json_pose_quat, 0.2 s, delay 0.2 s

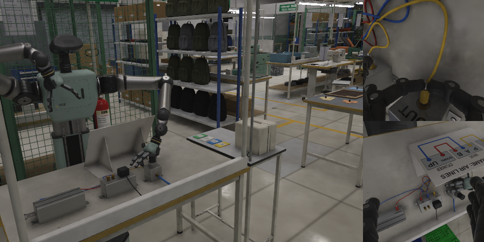R 287 -61 420, 0 35 -94, 0 94 35, 126, tips 0 -75 145, 23 74 147, 0 74 147, -23 74 147. L 467 281 34, 18 -54 -82, -14 81 -57, 1, tips 0 14 129, 23 -78 145, 0 -5 131, -23 -78 145. Base. Camera 1862 -260 754, -84 47 -29, 49 87 -2
{"right": {"position": [0.287, -0.061, 0.420], "rotation": [0.000, 0.001, -0.984, -0.175], "gripper": 0.126, "thumb": [0.000, -0.075, 0.145], "index": [0.023, 0.074, 0.147], "middle": [0.000, 0.074, 0.147], "ring": [-0.023, 0.074, 0.147]}, "left": {"position": [0.467, 0.281, 0.034], "rotation": [0.066, -0.096, 0.949, -0.293], "gripper": 0.001, "thumb": [0.000, 0.014, 0.129], "index": [0.023, -0.078, 0.145], "middle": [0.000, -0.005, 0.131], "ring": [-0.023, -0.078, 0.145]}, "base": [0.000, 0.000, 0.000]}

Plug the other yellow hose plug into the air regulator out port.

{"right": {"position": [0.288, -0.061, 0.420]}, "left": {"position": [0.486, 0.284, 0.040], "rotation": [0.072, -0.099, 0.947, -0.296], "gripper": 0.000, "thumb": [0.000, 0.004, 0.124], "middle": [0.000, 0.010, 0.121], "ring": [-0.023, -0.079, 0.145]}}
